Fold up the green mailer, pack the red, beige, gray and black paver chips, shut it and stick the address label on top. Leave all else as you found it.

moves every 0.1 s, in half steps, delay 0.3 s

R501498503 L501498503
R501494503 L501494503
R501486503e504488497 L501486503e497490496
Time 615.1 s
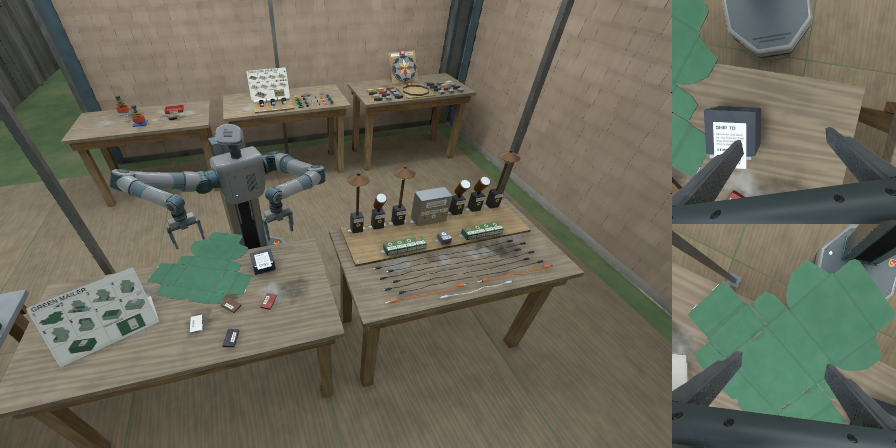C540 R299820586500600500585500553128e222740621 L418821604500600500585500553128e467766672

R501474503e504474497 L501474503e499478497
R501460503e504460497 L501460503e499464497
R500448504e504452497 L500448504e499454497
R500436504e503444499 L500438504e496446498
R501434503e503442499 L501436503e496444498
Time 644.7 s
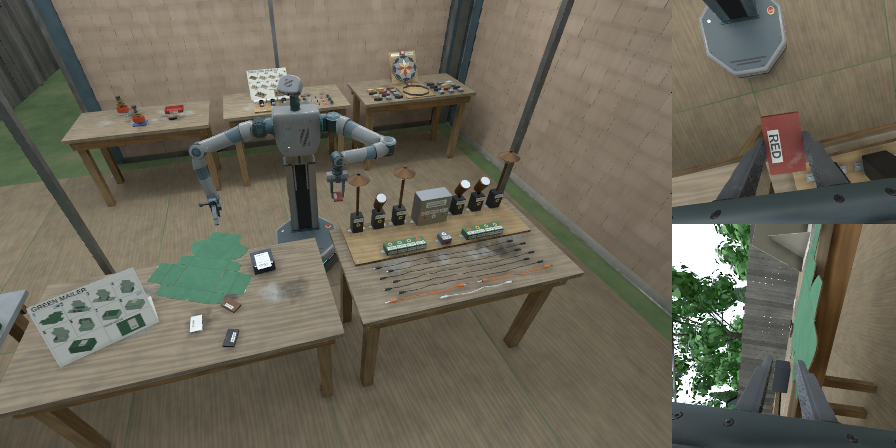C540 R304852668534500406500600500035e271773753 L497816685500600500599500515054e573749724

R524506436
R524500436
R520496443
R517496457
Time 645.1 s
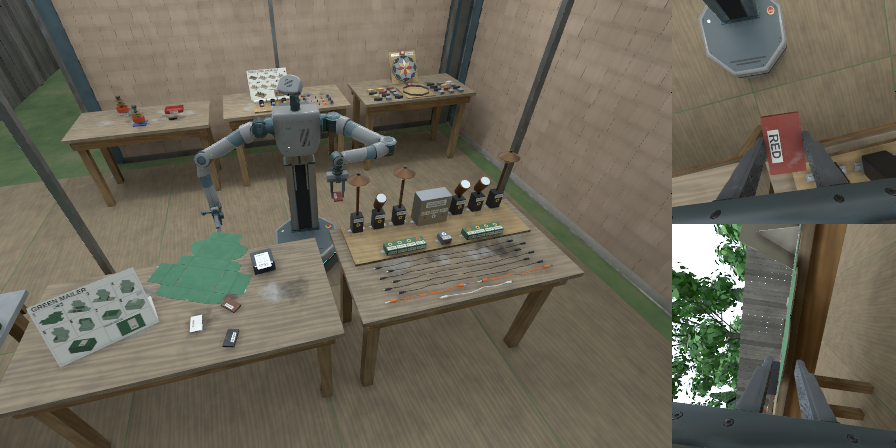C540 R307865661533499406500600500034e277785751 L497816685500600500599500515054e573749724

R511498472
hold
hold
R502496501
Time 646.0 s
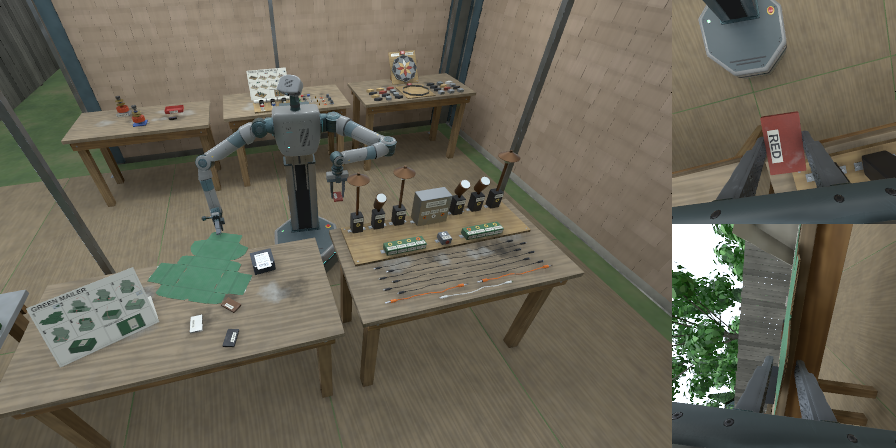C540 R311865648533500406500600500034e279788746 L497816685500600500599500515054e573749724

R503498504500500500500
hold
hold
hold
hold
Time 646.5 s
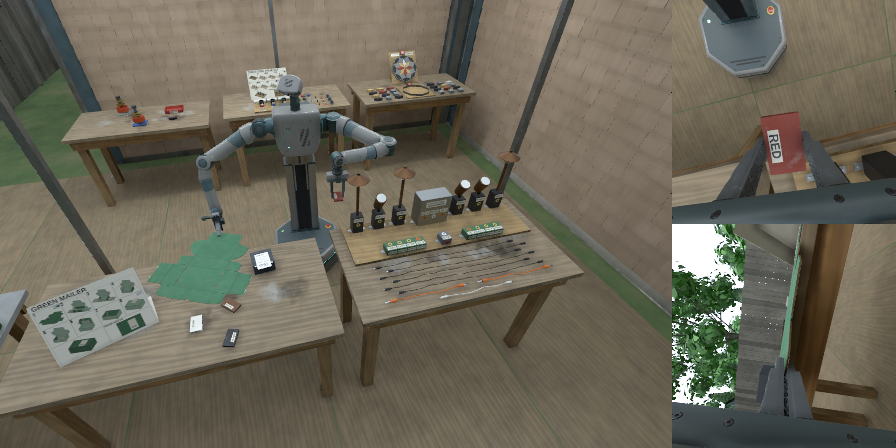C540 R311865648533500406500600500002e279788746 L497816685500600500599500515054e573749724

R502492501497500501500
R501482503495500502500
R501464503487500502500
R499446502477500504500
R500432500468500505500
R501424498462500507500
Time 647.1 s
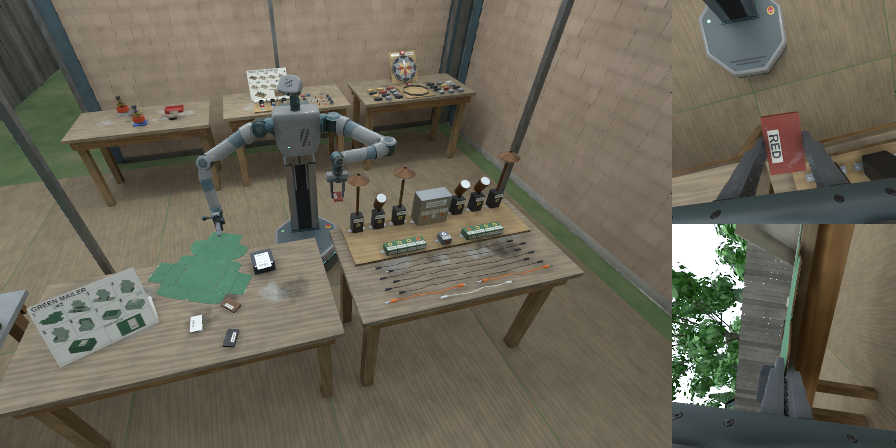C540 R311865648533499406500600499002e279788746 L497816685500600500599500515054e573749724

R503422499462500507500
R502420501463500505500e504502489
R502420501470500504500e499490490
R502426501
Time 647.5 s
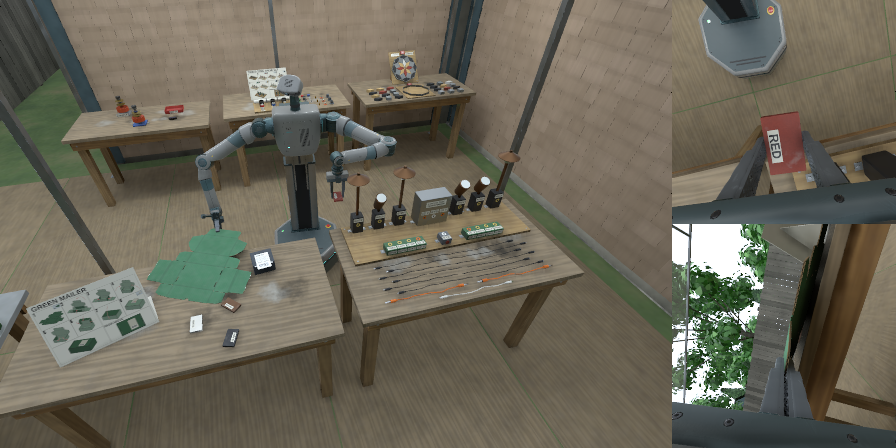C540 R311855648533486407497599484002e279788747 L497816685500600500599500515054e573749724

R501444503
R503468504
hold
hold
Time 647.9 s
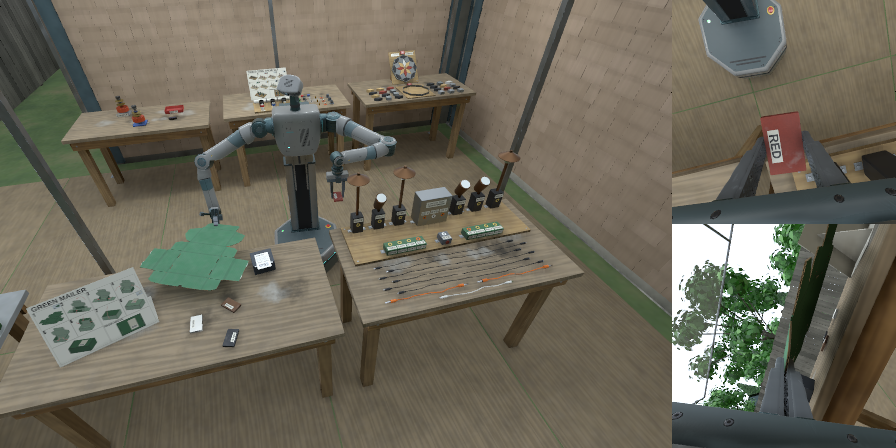C540 R311842648534471410494594468002e278785746 L497816685500600500599500515054e573749724

R502496501496500500500
hold
hold
hold
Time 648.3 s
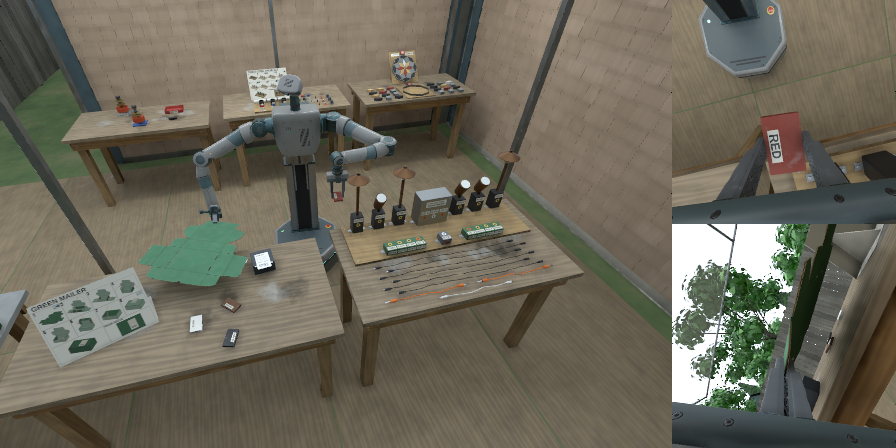C540 R311838648534471410494594467002e277783746 L497816685500600500599500515054e573749724

R526490494
R554486484
R587480475
R603478470
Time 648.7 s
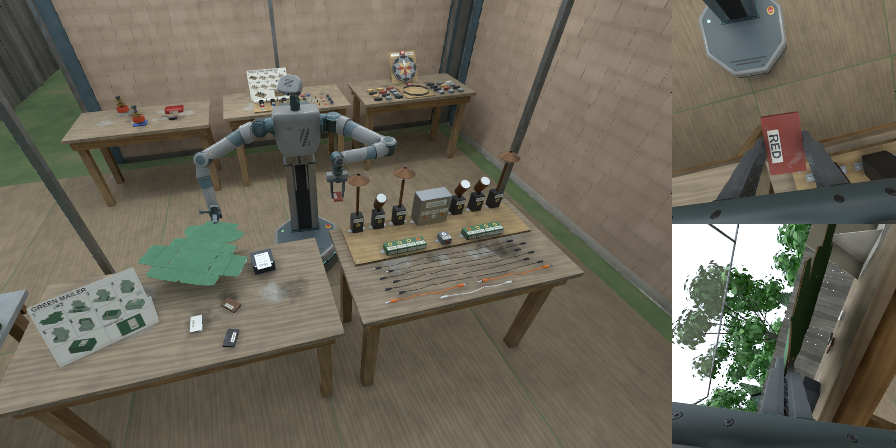C540 R311838648534470411494594466002e277783746 L497816685500600500599500515054e573749724

R612478466498502499500
R613480464500504500500
R613482464500504500500
R612482466500504500500
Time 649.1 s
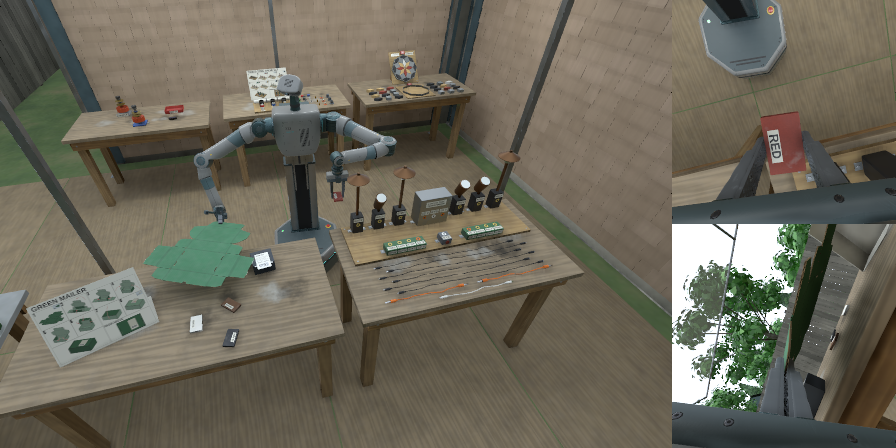C540 R320836644533470411494594466002e278785744 L497816685500600500599500515054e573749724

R614484467500504500500e538546468
R615484465500506500500e543550464
R613488464500506500500
R613490464500506500500
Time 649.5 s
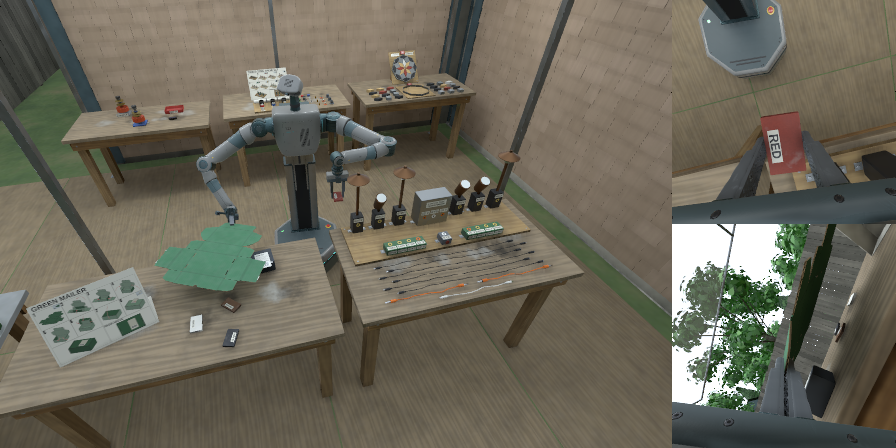C540 R342833637530471409493594468002e282791741 L497816685500600500599500515054e573749724

R613490464500504500500
R613488464501504498500
R613490464501504498500
R613490464500506500500e581556456
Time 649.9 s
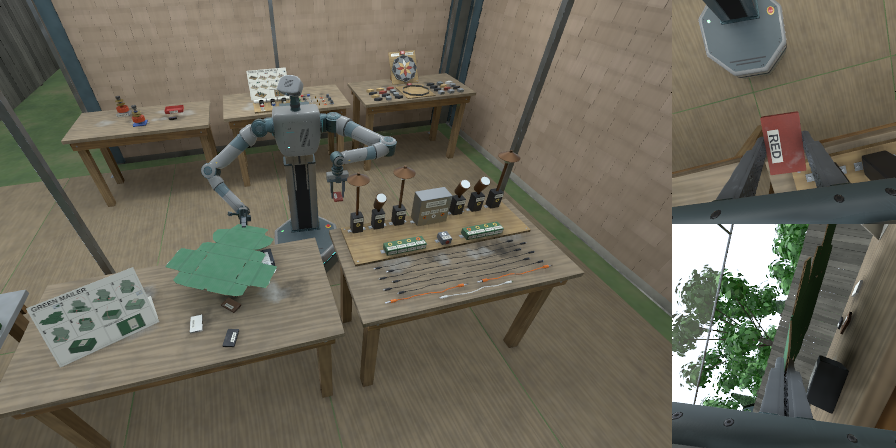C540 R359832631527472408492595469002e291800735 L497816685500600500599500515054e573749724

R613492464500506500500e587552454
R613492464500506500500e593550455
R613494464500506500500e598548458
R613494464500506500500e603544458
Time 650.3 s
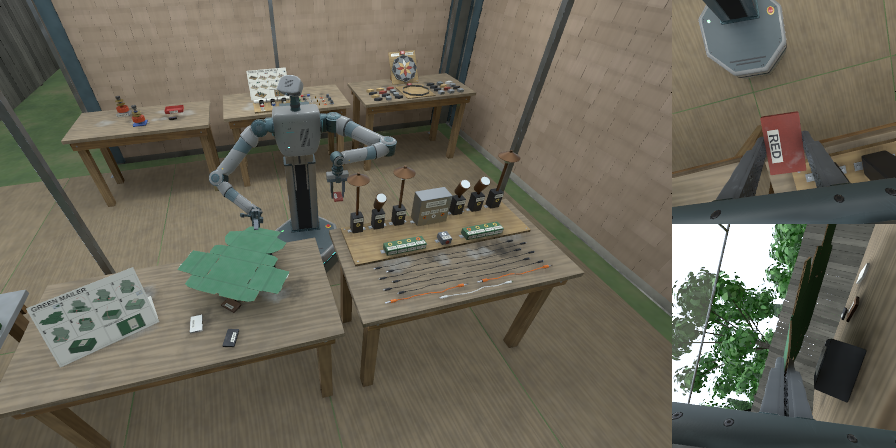C540 R379831624523473407492595471002e303811729 L497816685500600500599500515054e573749724

R613494464501506498500e606540458
R613494464501506498500e610534458
R612496463501506498500
R612496463500506500500
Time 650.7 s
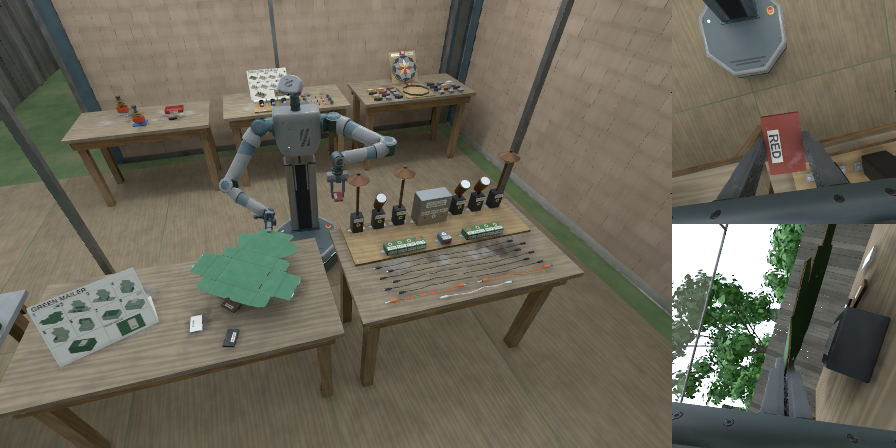C540 R401830617519474405491596472002e320819722 L497816685500600500599500515054e573749724

R611496465502506501500
R611496465502506501500
R611496465
R611498465501504498500e627494465
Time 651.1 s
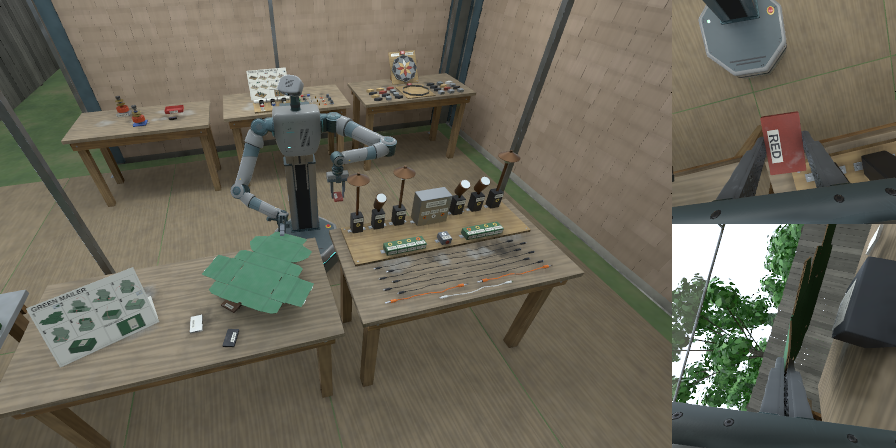C540 R419830611515475404491596473002e340825715 L497816685500600500599500515054e573749724

R611498465
R608498466500502500500
R593498472
R574496477
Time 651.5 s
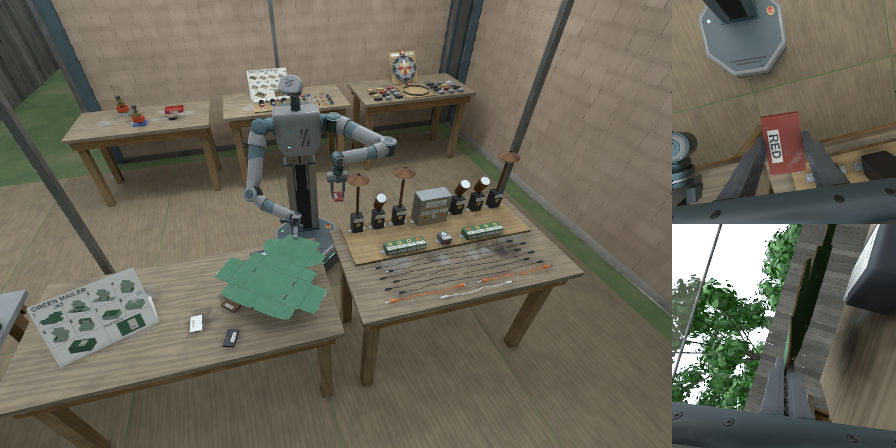C540 R441830603511476403490596475002e361827710 L497816685500600500599500515054e573749724

R545496488
hold
hold
hold
